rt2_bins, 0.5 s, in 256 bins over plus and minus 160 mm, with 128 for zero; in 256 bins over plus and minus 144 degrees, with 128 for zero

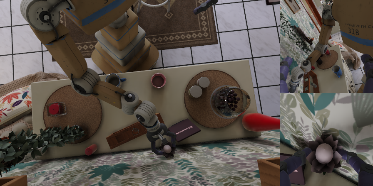R 668 -339 222, 77 -23 -59, -27 -96 3, 48, tips 0 -36 146, 0 28 147. L 352 58 569, -49 -82 -29, -71 57 -41, 126, tips 0 75 146, 0 -74 147. Camera 479 -297 1104, -8 7 -99, 74 68 -1

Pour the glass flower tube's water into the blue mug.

0 76 134 150 128 127 130 63 128 114 127 128 147 128 128 128 128 128 128 128 0 128 128 128 128 128 128
